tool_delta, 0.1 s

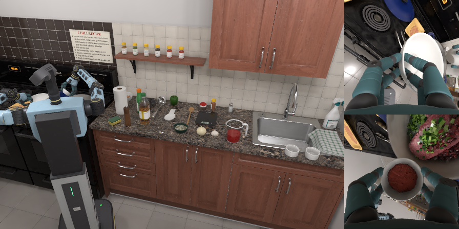R -882 929 1953, -53 82 -21, 83 45 -34, 70, tips 19 -41 131, 19 45 131, -19 44 131, -19 -41 131. L -1131 947 1817, 22 67 71, 79 -55 28, 0, tips 18 8 130, 19 -5 130, -19 -8 129, -19 6 130. Base. Camera 1161, 0 51 86, 100 0 0

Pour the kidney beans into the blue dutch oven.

R503499492515487511485t500528496i504455488m504456488r504543488 L500501499499500500500t500475485i500534473m500534475r500465473 B500500500
